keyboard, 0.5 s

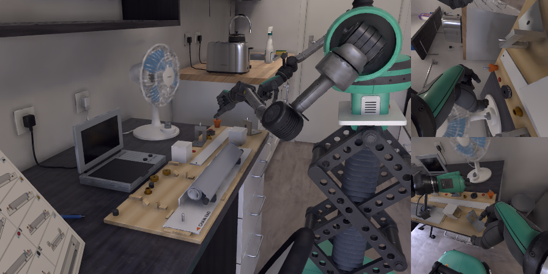R 271 360 1514, -12 71 -69, -92 18 34, 28, tips 15 17 124, 16 77 126, 6 44 74, -10 41 66, -21 39 60. L 55 399 1465, -67 69 26, -24 13 -96, 30, tips 15 -15 125, 15 -78 125, 6 -44 74, -10 -41 66, -22 -39 60. Base. Camera 511, 0 33 94, 100 0 0

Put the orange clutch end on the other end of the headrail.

R> d1 w3 x1 L> d5 f22 w90 k3 e12 j11
